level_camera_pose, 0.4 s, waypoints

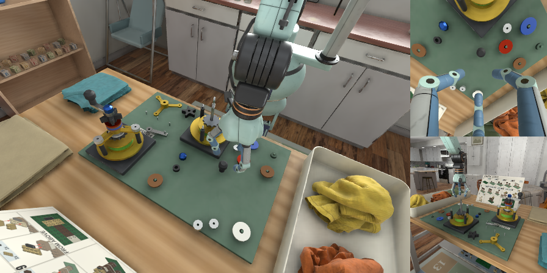R 100 403 300, -1 100 1, 97 1 -26, 58, tips 0 -37 147, 32 18 146, -31 18 147. Base. Camera 553, 6 75 66, 100 -8 0
R525601325499600501597501474058t500500500i500500500m500500500 B500500500

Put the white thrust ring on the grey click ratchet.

R532612293499600499597500474059t500499500i501501500m499501500
